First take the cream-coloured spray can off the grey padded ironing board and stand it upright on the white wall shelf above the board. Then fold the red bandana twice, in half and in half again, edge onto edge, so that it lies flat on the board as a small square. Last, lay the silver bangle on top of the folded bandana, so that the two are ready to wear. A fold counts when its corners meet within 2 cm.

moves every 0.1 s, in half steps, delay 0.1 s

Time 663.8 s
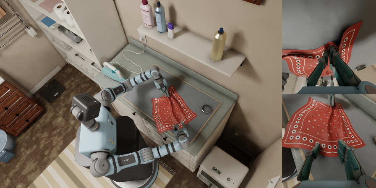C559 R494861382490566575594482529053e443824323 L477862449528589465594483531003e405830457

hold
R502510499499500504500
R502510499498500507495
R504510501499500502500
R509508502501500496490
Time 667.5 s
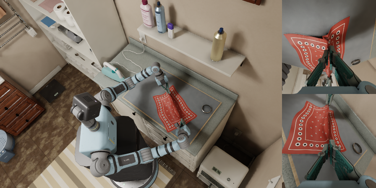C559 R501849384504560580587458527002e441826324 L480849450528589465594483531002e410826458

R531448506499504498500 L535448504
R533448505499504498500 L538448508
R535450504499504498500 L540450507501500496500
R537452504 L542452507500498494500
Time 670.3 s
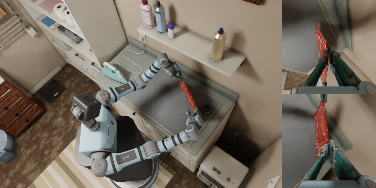C559 R525820388524556579584448511002e454796324 L507819454549586484584459534002e434808447

hold
hold
R484516496500498500500 L484518496
R471532492499496502500 L469532492499502498500
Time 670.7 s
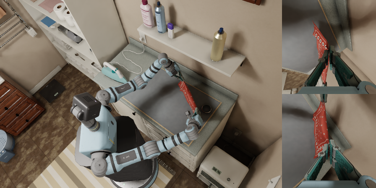C559 R525820388524556579584447512002e454796324 L506819454549586484584458534002e434808447

R460540491 L459538489498504499500
R455536490501496502500 L455536488
R455534488501494502500 L455534488496504501500
R455536488501492504500 L455534488496506499500
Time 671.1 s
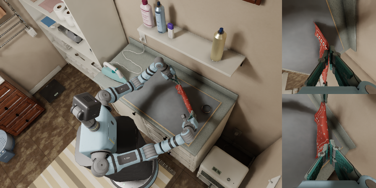C559 R518826387522557579585448513002e449811325 L499826452550585484584458534002e426817451

R457538488502490506500 L457536490
R457540488502490508500 L457540490498506501500
R459540489504488507500 L457540490498506501500
R461542488504488507500 L459540487496506499500
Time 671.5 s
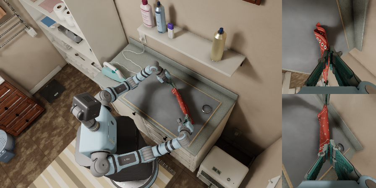C559 R508834384516556581585451518002e444821324 L490834450550585481585457531002e415823457

R461542488504490507500 L459540487
R461540488504490505500 L459540489497504503500
R459540487506490505500 L459540489500506506500
R461540488506490505500 L461538488501506512500
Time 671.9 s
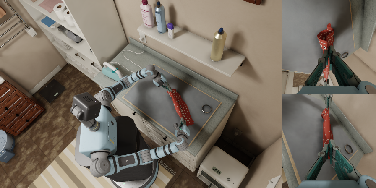C559 R500841381508554584586453522002e440828322 L482841448549584478586458530002e403825462

R461544488504490505500 L461540488503506516500
R461542488504490505500 L461540488504504520500
R461542488504492505500 L461540488508504519500
R461540488504492505500 L461540488509504518500
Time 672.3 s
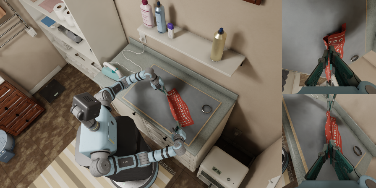C559 R493848379502552585586455526002e435835320 L475848446540589478590466527002e399827462

R461540486506492505500 L461540486509502516500
R461538486506492505500 L461538486510500514500
R459536487506492505500 L459534487514500513500
R459530489506492505500 L461530486514500511500
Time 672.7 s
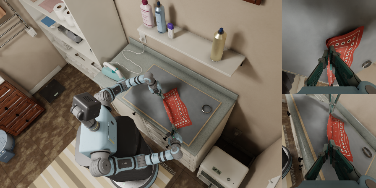C559 R485856377496549587586457528002e429841318 L467856443531594484593474524002e397832459

R473518493 L474518491509500508500
L489508497
R500504500
hold
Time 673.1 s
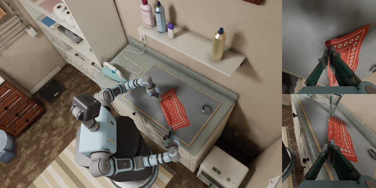C559 R480860375492547588585457530003e425844317 L461859441526596491595477522003e395835457

hold
hold
hold
R493502498500500500514 L493502498500500500515
R484500496500500500531 L484500494500500500532
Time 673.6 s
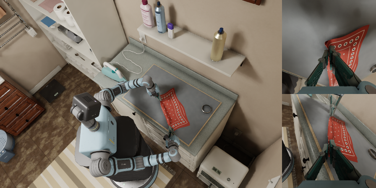C559 R480860375492547588585457530003e425844317 L461859441526596490595477522003e395835457

R477498494 L477498492
R475492493500498500523 L475494493500500500520
R479486494 L482488495
R491478496501498502507 L491478498498500501507
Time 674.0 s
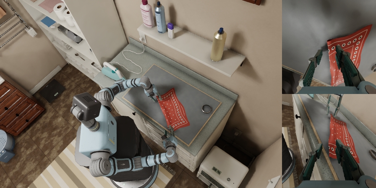C559 R476859374492547588585457530040e422846317 L457858440526596491595477522040e391833460

R508462493 L506460507492502502500
R524446489502500499507 L517446516488504503507
R533436484502500499500 L525438522487506506500
R531440485 L523440520487504504500
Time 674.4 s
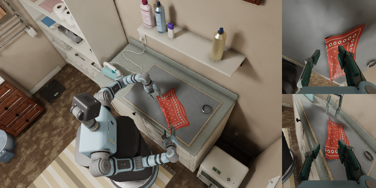C559 R477849372492547588585457530054e424845316 L458849442524596485595479522054e394827464

R520462490 L516462512490502503500
L506486505
R500500500
hold
